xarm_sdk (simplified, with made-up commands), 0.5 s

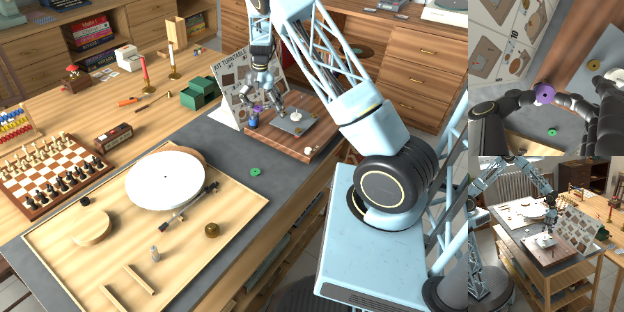R 506 -525 943, -1 0 -100, -100 -9 1, 31, tips 0 -30 159, 30 95 176, 0 25 160, -30 103 173. Base. Camera 223 590 1709, 25 -70 -67, -95 -32 -1
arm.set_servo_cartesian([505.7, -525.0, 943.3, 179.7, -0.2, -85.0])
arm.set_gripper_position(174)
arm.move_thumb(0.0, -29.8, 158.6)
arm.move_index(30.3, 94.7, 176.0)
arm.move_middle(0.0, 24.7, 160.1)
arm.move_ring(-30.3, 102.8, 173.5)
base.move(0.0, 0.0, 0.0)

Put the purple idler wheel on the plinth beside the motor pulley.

arm.set_servo_cartesian([505.3, -523.9, 932.7, 179.7, -0.2, -85.0])
arm.set_gripper_position(91)
arm.move_thumb(0.0, -18.4, 153.2)
arm.move_index(30.3, 95.3, 176.0)
arm.move_middle(0.0, 6.9, 151.9)
arm.move_ring(-30.3, 107.3, 170.2)
